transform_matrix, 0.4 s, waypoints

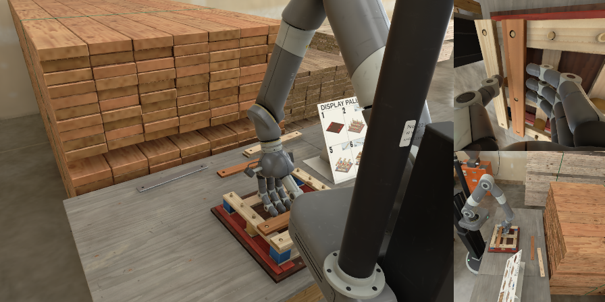R 345 95 90, -34 -13 -93, 89 28 -36, 44, tips 0 -64 176, 30 3 173, 0 3 173, -30 5 174. Base. Camera -364 429 701, 85 -20 -48, -23 -97 0
matrix: -0.308 0.888 -0.341 0.345 0.951 0.281 -0.127 0.095 -0.017 -0.364 -0.931 0.090; gripper: 0.044; thumb: 0.000 -0.064 0.176; index: 0.030 0.003 0.173; middle: 0.000 0.003 0.173; ring: -0.030 0.005 0.174
base: 0.000 0.000 0.000

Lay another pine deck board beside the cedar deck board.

matrix: -0.017 0.938 -0.347 0.391 1.000 0.014 -0.013 0.081 -0.008 -0.347 -0.938 0.129; gripper: 0.043; thumb: 0.000 -0.062 0.176; index: 0.030 0.004 0.174; middle: 0.000 0.004 0.173
